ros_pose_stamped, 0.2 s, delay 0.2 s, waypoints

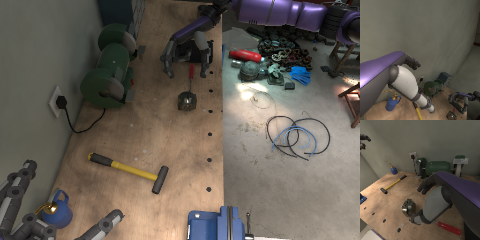R 599 -704 133, -9 71 -70, 99 13 0, 108, tips 26 15 218, 41 149 220, 11 149 219, -17 70 115, -37 68 104. L 810 -39 417, -19 -92 -35, -92 29 -27, 168, tips 26 19 216, 41 -182 218, 11 -183 219, -17 -70 116, -37 -69 104. Camera 588 149 981, 2 -58 -81, -100 -8 3
right_pose: {position: {x: 0.5994, y: -0.7035, z: 0.1329}, orientation: {x: -0.608, y: -0.692, z: -0.255, w: 0.293}}
right_gripper: {position: 0.1080}
right_thumb: {thumb_x: 0.0263, thumb_y: 0.0145, thumb_z: 0.2179}
right_index: {index_x: 0.0413, index_y: 0.1487, index_z: 0.2195}
right_middle: {middle_x: 0.0109, middle_y: 0.1488, middle_z: 0.2190}
right_ring: {ring_x: -0.0172, ring_y: 0.0705, ring_z: 0.1154}
right_little: {little_x: -0.0374, little_y: 0.0683, little_z: 0.1045}
left_pose: {position: {x: 0.8102, y: -0.0391, z: 0.4166}, orientation: {x: 0.420, y: -0.705, z: 0.423, w: 0.385}}
left_gripper: {position: 0.1680}
left_thumb: {thumb_x: 0.0263, thumb_y: 0.0188, thumb_z: 0.2161}
left_index: {index_x: 0.0413, index_y: -0.1821, index_z: 0.2184}
left_middle: {middle_x: 0.0110, middle_y: -0.1829, middle_z: 0.2193}
left_ring: {ring_x: -0.0173, ring_y: -0.0701, ring_z: 0.1158}
left_little: {little_x: -0.0373, little_y: -0.0685, little_z: 0.1041}

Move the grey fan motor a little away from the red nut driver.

right_pose: {position: {x: 0.5978, y: -0.6890, z: 0.1099}, orientation: {x: -0.615, y: -0.689, z: -0.257, w: 0.286}}
right_gripper: {position: 0.1082}
right_thumb: {thumb_x: 0.0264, thumb_y: 0.0143, thumb_z: 0.2179}
right_index: {index_x: 0.0413, index_y: 0.1488, index_z: 0.2195}
right_middle: {middle_x: 0.0109, middle_y: 0.1489, middle_z: 0.2190}
right_ring: {ring_x: -0.0174, ring_y: 0.0704, ring_z: 0.1159}
right_little: {little_x: -0.0369, little_y: 0.0684, little_z: 0.1041}
left_pose: {position: {x: 0.8100, y: -0.0391, z: 0.4160}, orientation: {x: 0.419, y: -0.706, z: 0.423, w: 0.385}}
left_thumb: {thumb_x: 0.0262, thumb_y: 0.0185, thumb_z: 0.2162}
left_index: {index_x: 0.0414, index_y: -0.1822, index_z: 0.2184}
left_middle: {middle_x: 0.0102, middle_y: -0.1829, middle_z: 0.2193}
left_ring: {ring_x: -0.0175, ring_y: -0.0697, ring_z: 0.1169}
left_little: {little_x: -0.0368, little_y: -0.0685, little_z: 0.1041}
